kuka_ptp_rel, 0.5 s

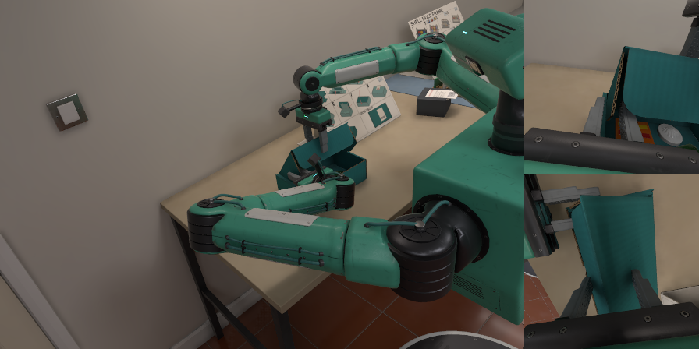R joints 106 21 -97 86 107 -91 -21, 609 -49 948, -5 0 -100, 100 -9 -5, 57. L joints 89 29 -110 125 -3 -88 106, 607 53 896, 98 -12 -16, -12 -99 -1, 22. Torso joints 490. Base. Camera -179 680 1543, 71 -46 -53, -62 -77 -17

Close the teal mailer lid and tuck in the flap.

R: PTP_REL {A1 -0.09, A2 0.01, A3 -0.04, A4 0.03, A5 -0.07, A6 0.09, A7 0.01}
R: GRIP(56.1)
L: PTP_REL {A1 -0.29, A2 0.04, A3 0.33, A4 3.71, A5 0.54, A6 -3.90, A7 -0.44}
SET_torso({t1 1.1})
